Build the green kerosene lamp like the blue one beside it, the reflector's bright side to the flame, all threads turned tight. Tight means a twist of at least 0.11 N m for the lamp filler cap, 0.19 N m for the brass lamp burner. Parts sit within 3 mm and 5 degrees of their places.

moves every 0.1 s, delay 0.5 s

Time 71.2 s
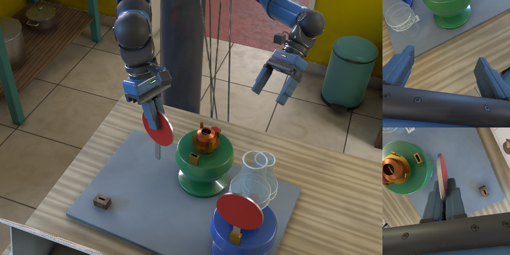C543 R494694462524594477436498423008e471674547 L561717514451566443448530580094e569693623

R504503501
hold
hold
hold
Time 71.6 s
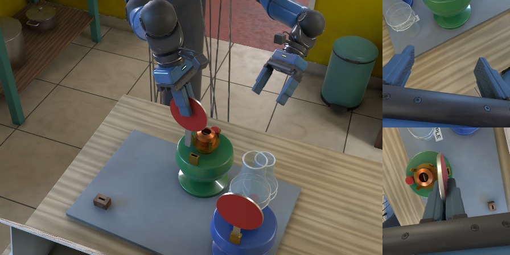C543 R509689465530594484451500413008e476671544 L561717514451566443448530580094e569693623

R503502496
R504505492
R503507493
R502509496
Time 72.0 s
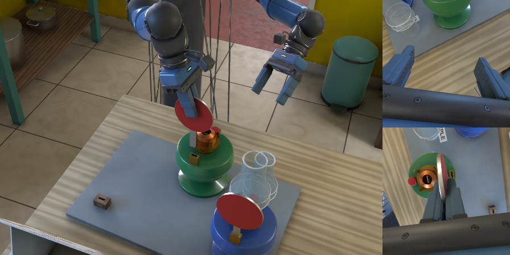C543 R510690465530594484454500411008e477671544 L561717514451566443448530580094e569693623

R501508498
R500506500
R499503500
hold
R499502499
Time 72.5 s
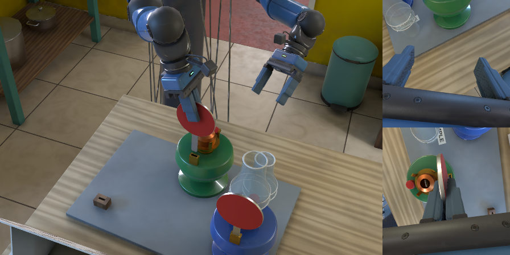C543 R511692462530594484454500411008e477670543 L561717514451566443448530580094e569693623

R499502498
R498502498
R498502498500500500500
R499501498
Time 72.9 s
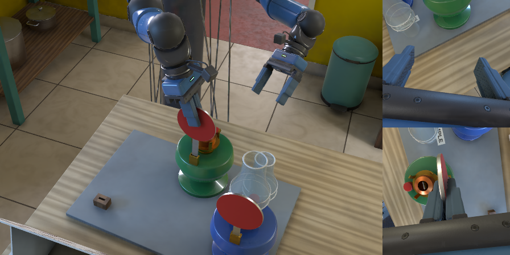C543 R512695462530594484454499411008e477670543 L561717514451566443448530580094e569693623

R499499498
hold
hold
hold
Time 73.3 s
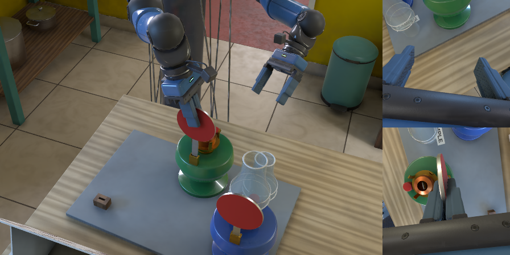C543 R511695461530594484454500411008e477670543 L561717514451566443448530580094e569693623

hold
R500505500
R501511501
R501513502
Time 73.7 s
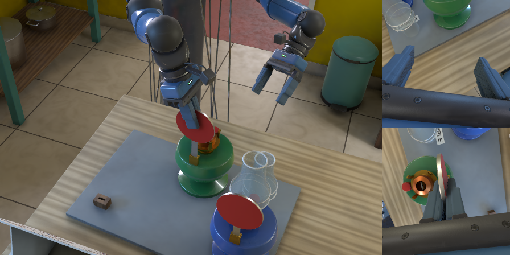C543 R511695461531594485454501411008e477669542 L561717514451566443448530580094e569693623

R500511501
R500508500
R500506500
hold
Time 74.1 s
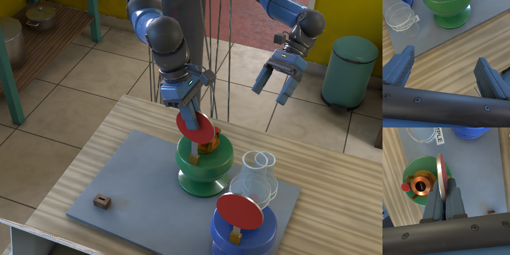C543 R511698461530594484454500411008e477670543 L561717514451566443448530580094e569693623

hold
R500501500500500500518
hold
hold
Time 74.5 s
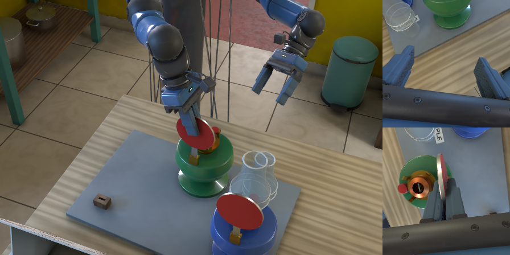C543 R511701461530594484454500411008e477671544 L561717514451566443448530580094e569693623

hold
hold
hold
hold
hold
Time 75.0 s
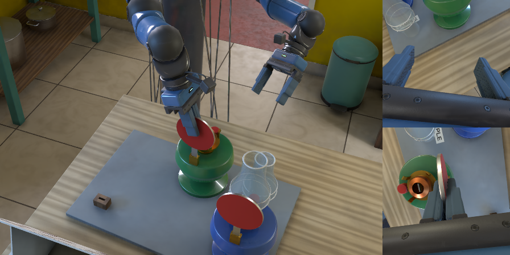C543 R511702461530594484454500411018e477671544 L561717514451566443448530580094e569693623

R498494502
R496487503
R493480503
R492474504
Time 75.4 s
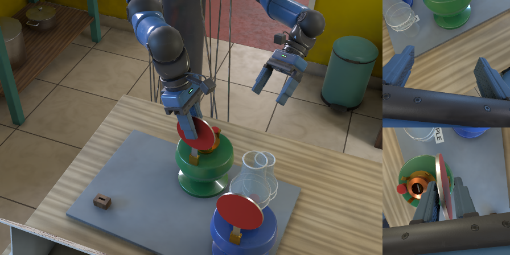C543 R511702461530594484454500411026e477671545 L561717514451566443448530580094e569693623

R494470503499500500500
R500470501497501501540
R516477496494503502540
R533488492492504502540
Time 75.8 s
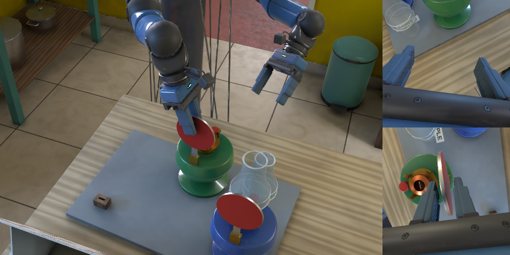C543 R510697462530594484454500411026e476671544 L561717514451566443448530580094e569693623

R544502494492505500540
R549514498495506498540
R548524501498507496533
R544531504500508494500
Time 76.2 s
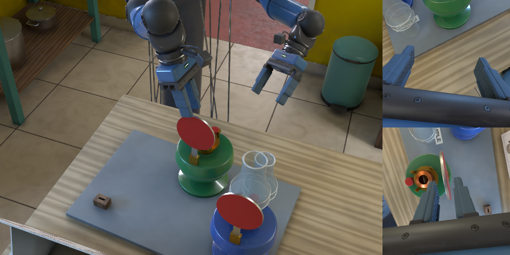C543 R511685462529593478452495413026e478669542 L560717514451566443448530580094e569693623

R539536505501509492500
R534537503501509490500
R526533500501506492500
R518528498501504495500
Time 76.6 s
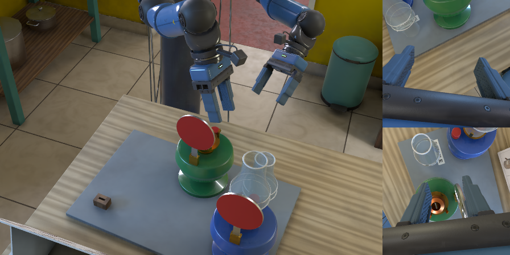C543 R532690460528591469444489418064e487670546 L561717514451566443448530580094e569693623

R511520497500503497500
R505512497500501498500
R502505499
hold
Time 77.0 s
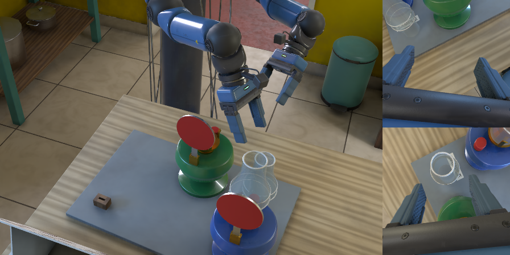C543 R547705461535588467434498425068e490672550 L561717514451566443448530580094e569693623

hold
hold
R500505496
R501511491
